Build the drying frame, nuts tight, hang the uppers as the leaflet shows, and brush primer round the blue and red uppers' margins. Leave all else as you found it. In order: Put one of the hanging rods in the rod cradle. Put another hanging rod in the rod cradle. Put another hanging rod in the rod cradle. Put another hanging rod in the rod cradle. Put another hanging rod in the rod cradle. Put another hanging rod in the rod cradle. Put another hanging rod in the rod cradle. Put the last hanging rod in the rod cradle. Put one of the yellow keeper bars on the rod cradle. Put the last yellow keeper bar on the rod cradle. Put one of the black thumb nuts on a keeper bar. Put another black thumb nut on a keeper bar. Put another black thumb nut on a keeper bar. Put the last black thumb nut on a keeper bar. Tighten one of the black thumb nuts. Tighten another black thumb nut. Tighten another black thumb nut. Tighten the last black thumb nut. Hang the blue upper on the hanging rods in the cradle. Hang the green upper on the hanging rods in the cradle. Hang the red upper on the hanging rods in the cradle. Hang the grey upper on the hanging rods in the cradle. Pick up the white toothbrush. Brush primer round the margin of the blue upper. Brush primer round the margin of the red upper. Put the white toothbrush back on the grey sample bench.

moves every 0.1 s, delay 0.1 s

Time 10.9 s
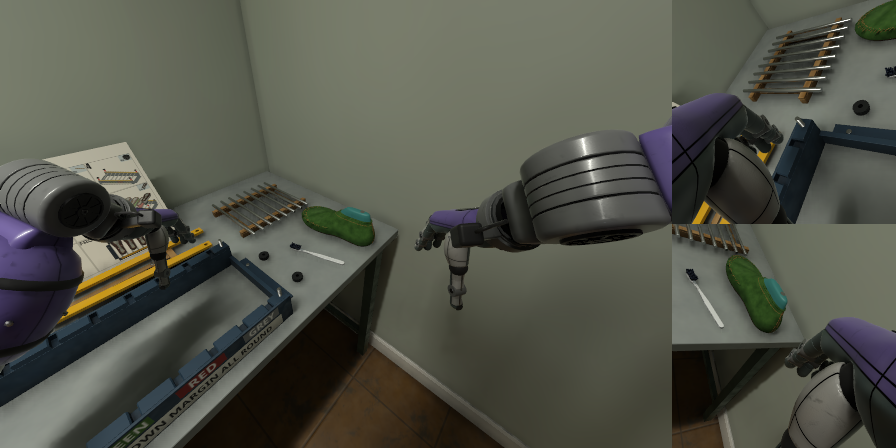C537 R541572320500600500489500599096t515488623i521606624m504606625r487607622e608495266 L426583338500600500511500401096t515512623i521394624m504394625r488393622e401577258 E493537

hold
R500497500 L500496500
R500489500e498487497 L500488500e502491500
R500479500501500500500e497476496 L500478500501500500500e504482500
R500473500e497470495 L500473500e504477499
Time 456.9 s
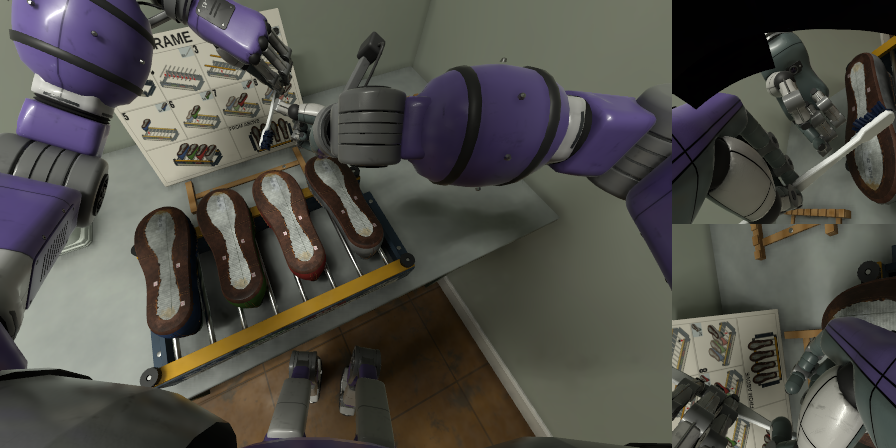C563 R480574342416513552536585537013t517527607i517567608m506544574r490540566e582547296 L476568354540587528419519556000t517462624i521447625m505449624r487451621e414562297 E506563

B474530499
B472532499
B470535499
Lt501464480i498523488m500508496 B469535500
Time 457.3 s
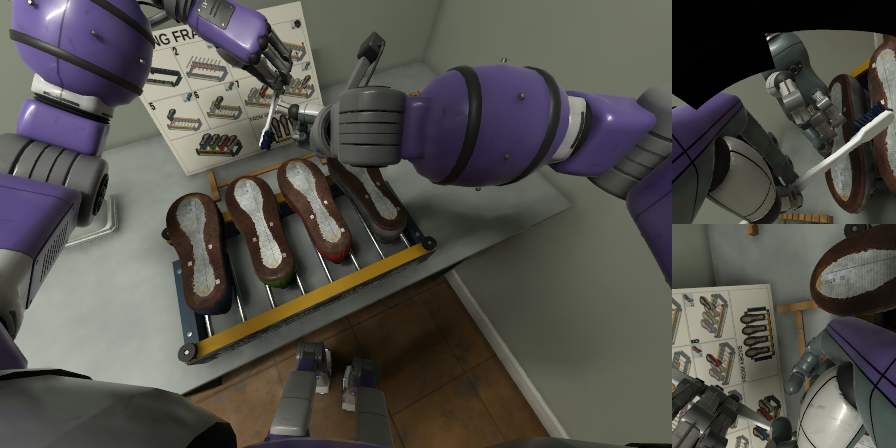C563 R480574342416513552536585538013t517527607i517567608m506544574r490540566e582547296 L476568354540587528419519556000t517462624i521447625m505449624r487451621e415562298 E506563

B470535500
B472532500
B475529500
B478525500
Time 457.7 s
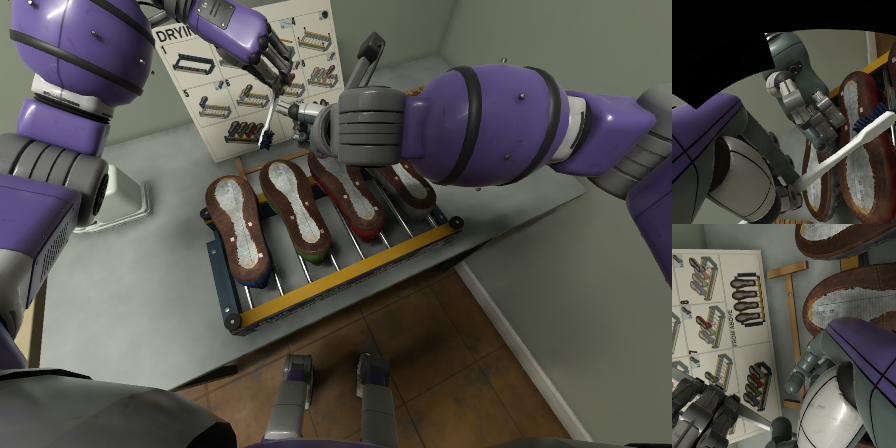C563 R480574342416513552536585538013t517527607i517567608m506544574r490540566e582547297 L476568354540587528420519556000t516462624i521447625m504449624r487450621e415562298 E506563

B483520499
B488513499
B494507500
hold
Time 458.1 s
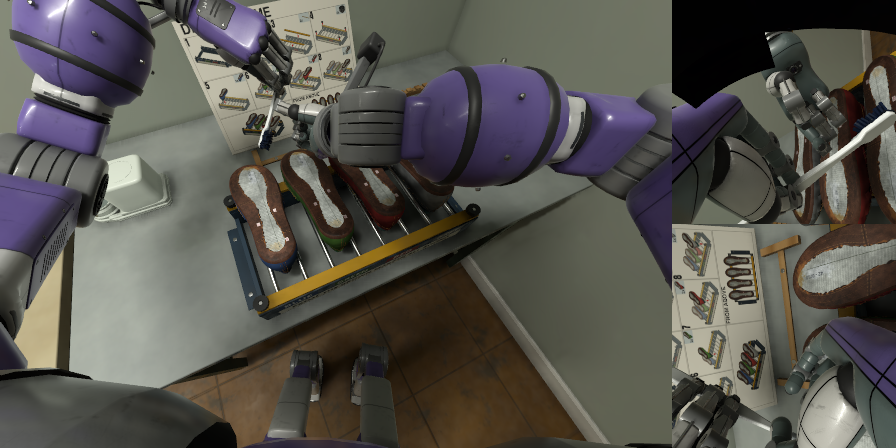C563 R480574342416513552537585538013t517527607i517567608m506544574r490540566e583547297 L476568354540587528420519556000t516462624i521447625m504449624r487450621e416562298 E506563

hold
hold
hold
hold
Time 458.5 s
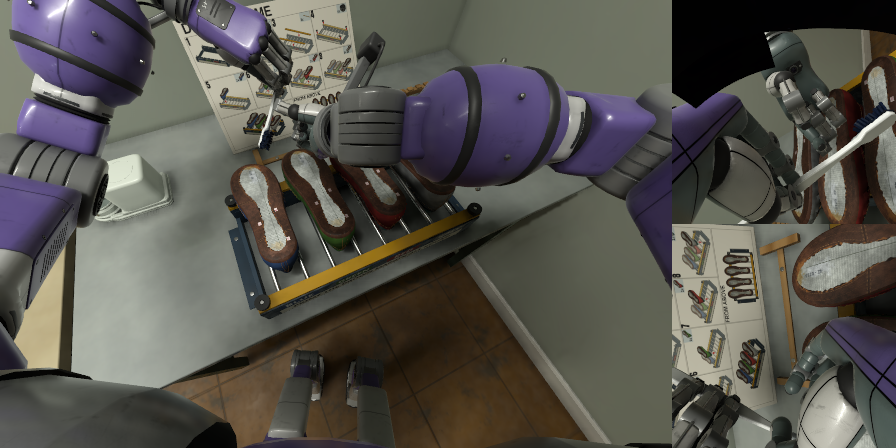C563 R480574342416513552536585537013t517527607i517567608m506544574r490540566e582547296 L476568354540587528419519556000t516462624i521447625m504449624r487450621e415562298 E506563

hold
hold
R502497501496504503500 L493492499496495499500
R504493502491507506500 L485484499492490498500t500464480m501507496
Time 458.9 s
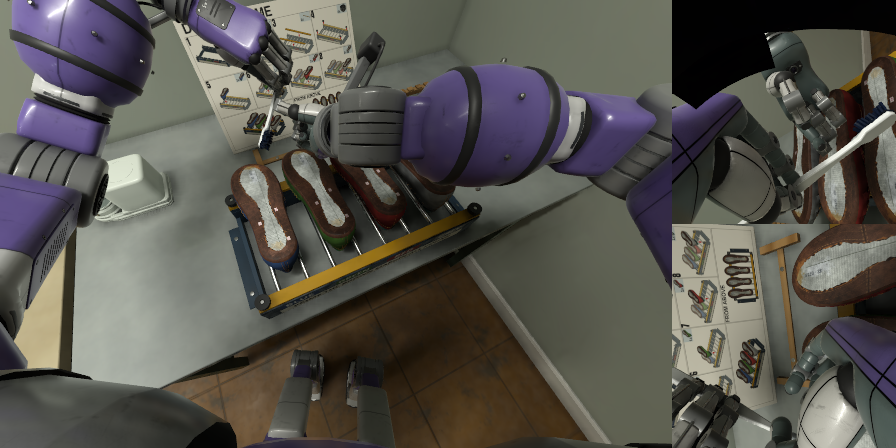C563 R480574342416513553536586537013t517527607i517567608m506544574r490540566e582547297 L476568354540587528419519556000t516462624i521447625m504449624r487450621e415562298 E506563

R506491503489510508500 L480479499490487498500
R507490504488511509500 L479477498489486498500
R507490504487511509500 L478476498488485498500
R506490504487511509500 L478476498488485497500
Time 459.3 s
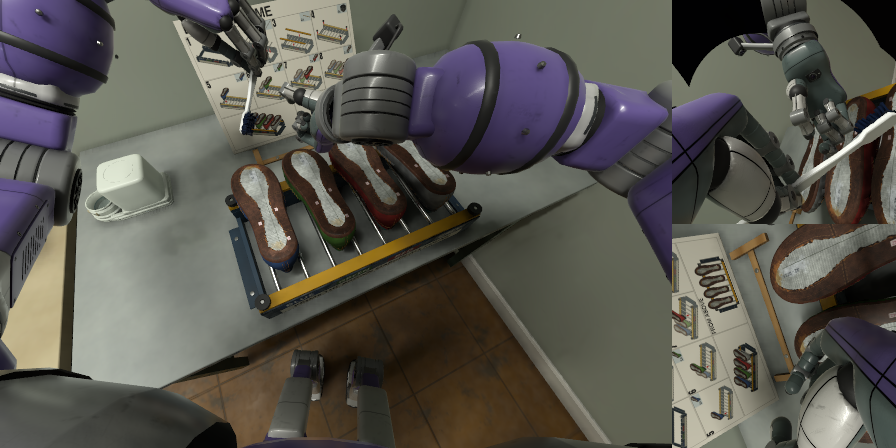C563 R483570344423513563529594516013t517527607i517567608m506544574r490540566e582546297 L467558353537590522411529535000t516462624i522447625m505448624r487450621e410559296 E506563

R506491504487511509500 L478478498488485497500
R507492504487512509500 L478479498488485497500
R507493503487512508500 L479481497488485498500
R506494503487512509500 L479482497488485497500
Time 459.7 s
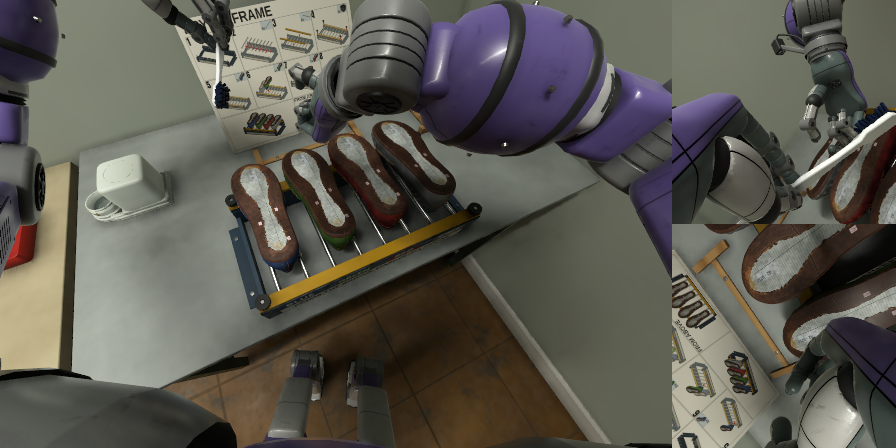C563 R487567346433516572517598493013t517527607i517567608m506544574r490540566e582545297 L458549352537592514407537508000t516462624i522447625m505448624r487450621e404556293 E506563

R506495503488511509500 L479484497488486497500
R507496502488511509500 L479487497487486496500
R507497502488512509500 L480489496487486496500
R506499502487512509500 L480490495487486496500
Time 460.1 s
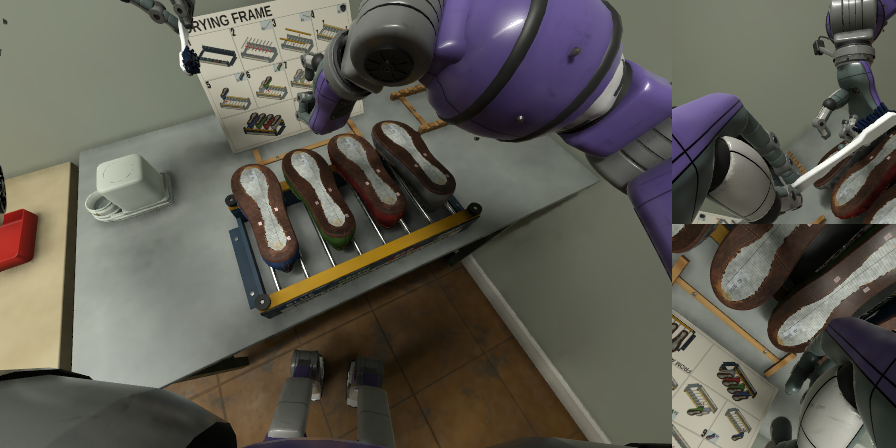C563 R490565347443522579500596474013t517527607i517567608m506544574r490540566e582546297 L449542350540592505410540481000t516462624i522447625m505448624r487450621e399552290 E506563

R506500501487512508500 L480491495487486496500
R506501501488512508500 L481494495488487496500
R507502501488512509500 L482495495488487496500
R507503501488512509500 L482495494487487495500
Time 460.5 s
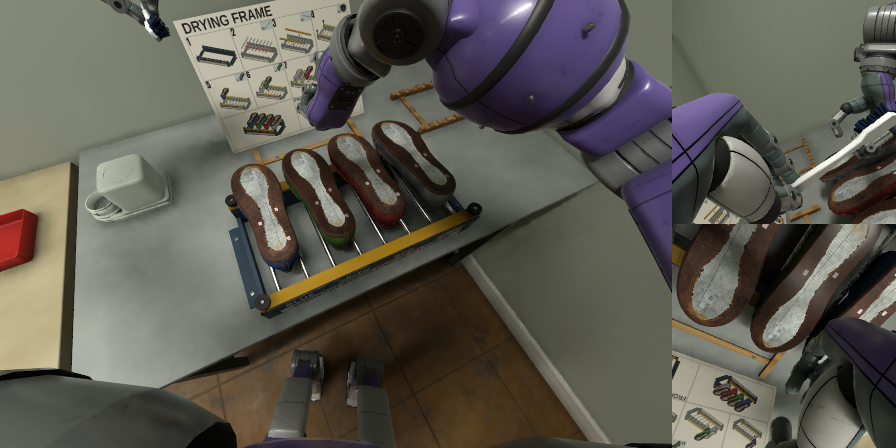C563 R493565348455531584482589458013t517527607i517567608m506544574r490540566e582547297 L441539347545589496420539455000t516462624i522447625m505448624r487450621e393550284 E506563

R507503500488512508500 L482495494487487495500
R506502500487512508500 L482496495486487495500
R506502501488512508500 L482496495486487495500e487491482
R507503501488513509500 L483496495487487495500e487491482
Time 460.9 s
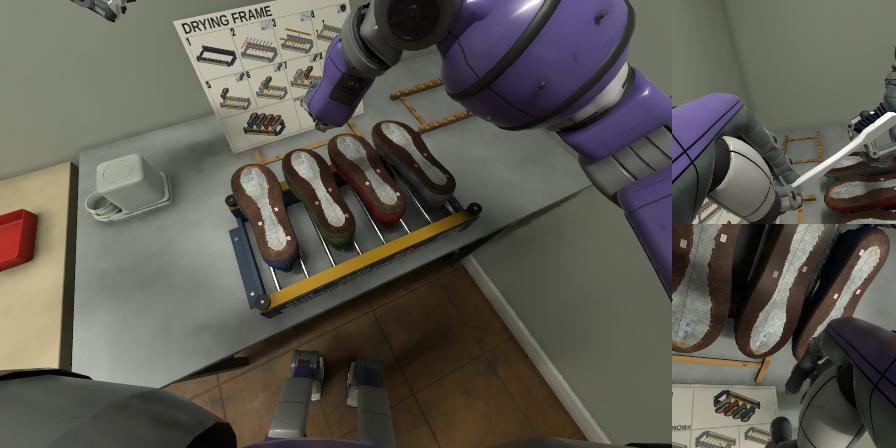C563 R496567348466542584463576447013t517527607i517567608m506544574r490540566e583549296 L433537345553584488433533433000t516462624i522447625m505448624r487450621e388548278 E506563

R507502500488513509500 L483497494487487494500
R507502500488512508500 L484497494487488494500
R507502500488512508500 L484497495486488494500
R507503500487513508500 L484498495486487494500
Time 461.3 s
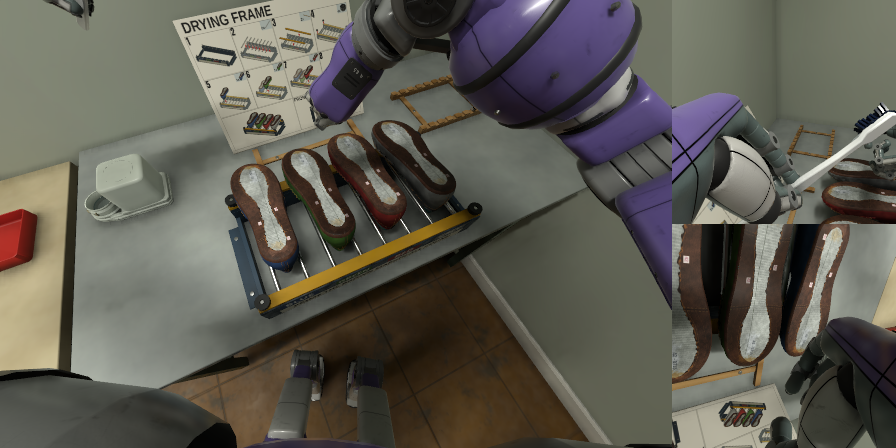C563 R500568348475553581443560444013t517527607i517567608m506544574r490540566e583552294 L426534342563576483450523416000t516462624i522447625m505448624r487450621e383545270 E506563

R507501499487513508500 L485499494487488494500
R507501499487513508500 L485499494486488494500
R507502500488513508500 L485500495486488494500
R507503500488512508500 L485501495486488493500
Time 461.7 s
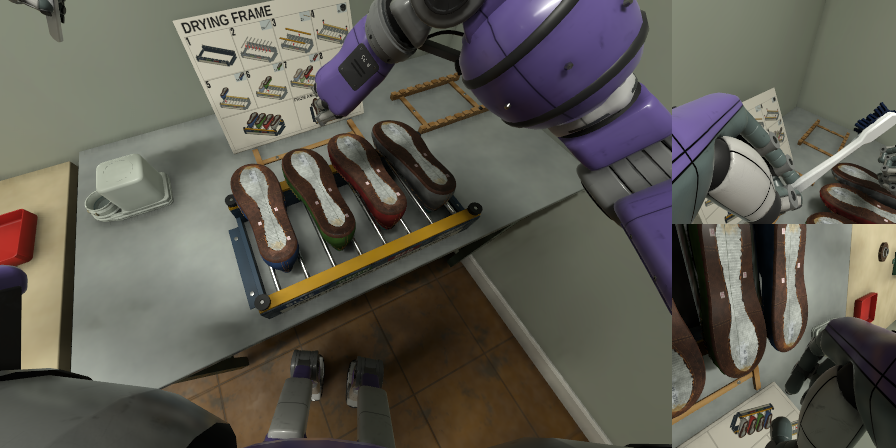C563 R503569347483565574426541447013t517527607i517567608m506544574r490540566e584554293 L420534340573566481468508406000t516462624i522447625m505448624r487450621e379541262 E506563

R508503500488512508500 L486501495486488493500t500464480r501506497
R507503500488512508500 L487502495487489494500
R507502500488513508500 L486503496487489494500
R508503500488513508500 L486504496486488493500
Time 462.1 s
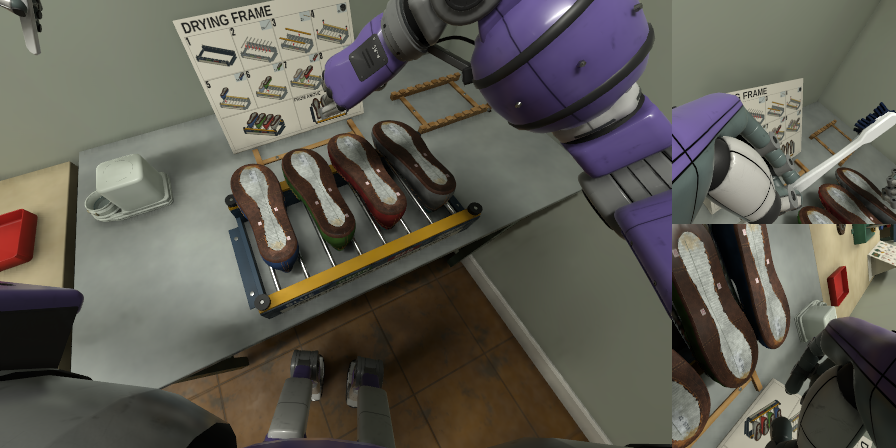C563 R506571346487576564413522456013t517527607i517567608m506544574r490540566e586556291 L414534338582554483485491402000t516462624i522447625m505448624r487450621e377539256 E506563

R508503500488513508500 L486504496485488493500
R508504500488513508500 L487505495486489493500
R508504500487513508500 L488506496486489493500
R509504500487512508500 L488507496486489493500
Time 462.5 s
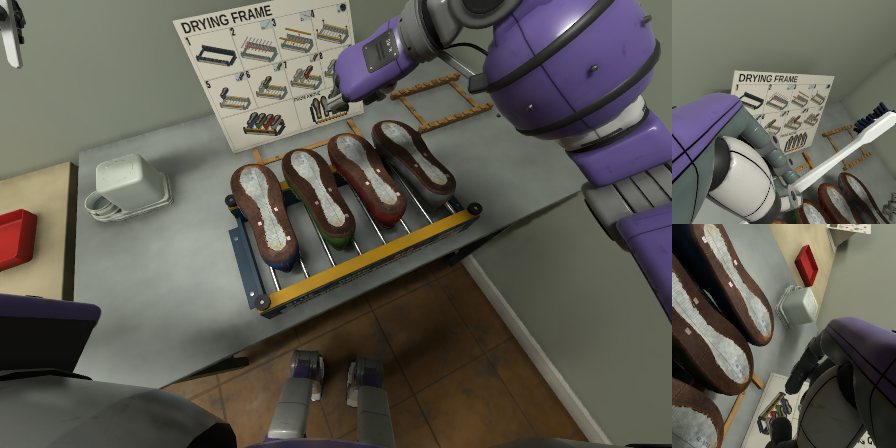C563 R510573346489585551404504472013t517527607i517567608m506544574r490540566e588559289 L409535336590542488501471404000t516462624i522447625m505448624r487450621e377543254 E506563

R509504501488512508500 L488507496486489493500
R509505501488513507500 L488508496486489493500
R509505501488513507500 L487509497486489493500
R509505501488512508500 L488510497486489493500
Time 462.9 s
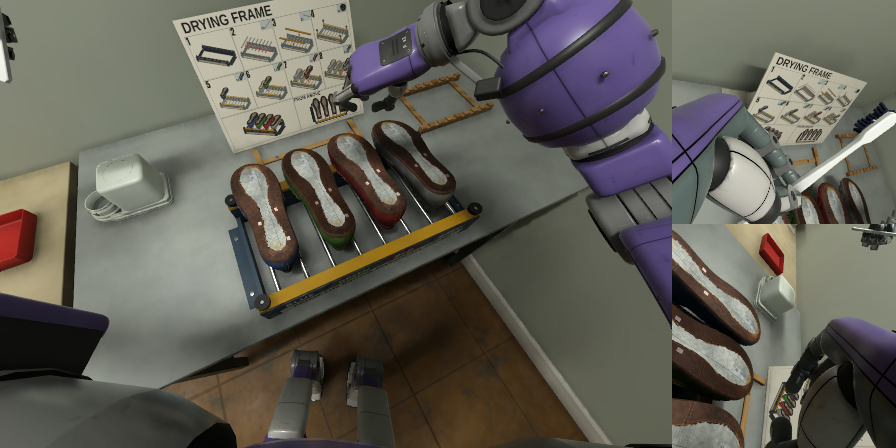C563 R514575346487592536401489491013t517527607i517567608m506544574r490540566e590561286 L403538335595530496512450414000t516462624i522447625m505448624r487450621e378547251 E506563

R510504501488513508500 L488511497486489493500
R511504501488513508500 L489512496486489493500
R512504502487513508500 L489512496486489493500
R512505502487513508500 L489513496486489493500
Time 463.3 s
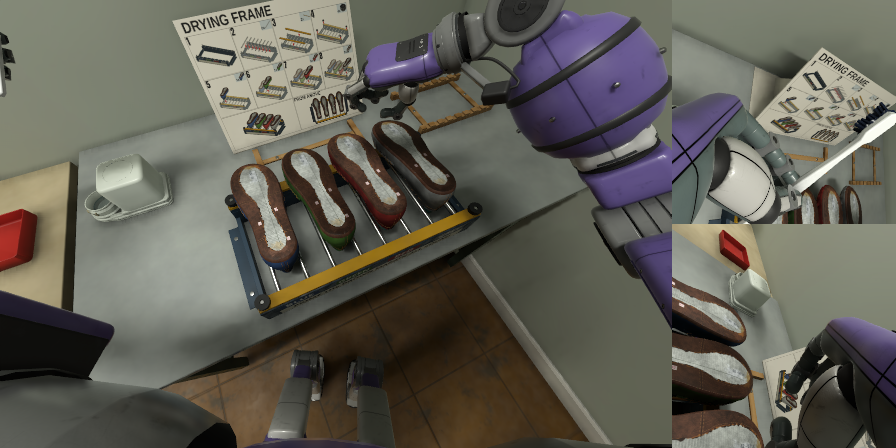C563 R518577345481596522403478513013t517527607i517567608m506544574r490540566e592564282 L398542334598519507519432429000t516462624i522447625m505448624r487450621e378550249 E506563

R512505502488513508500 L488514496485489494500
R512505502488513508500 L488515496485489494500
R513505502488513508500 L489515496486489493500
R513505503488513508500 L489516496486489493500
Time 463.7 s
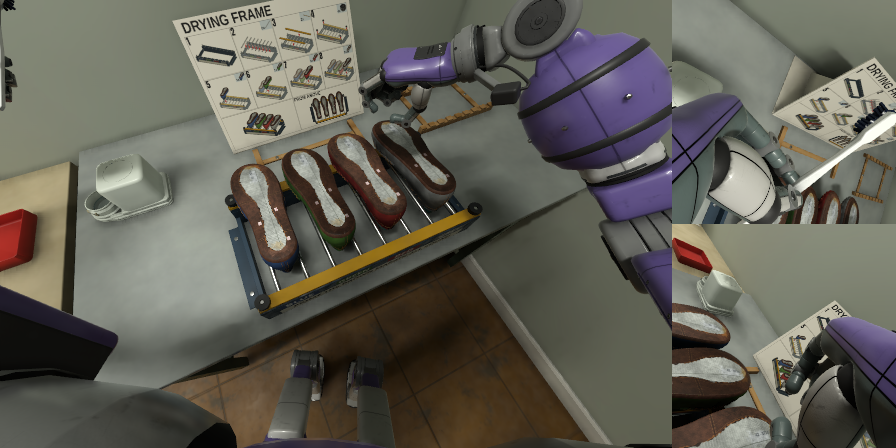C563 R523579346472596509411471536013t517527607i517567608m506544574r490540566e595566279 L393548333597513520522417449000t516462624i522447625m505448624r487450621e378552246 E506563

R513504503488512507500 L489516495486489494500t499464480m499507497r502506497
R514504503488513508500 L489517495485489494500
R515505502488513508500 L489518495485490494500
R516506502488513508500 L489519494485489493500t500464480m501506497r501505497e500500493
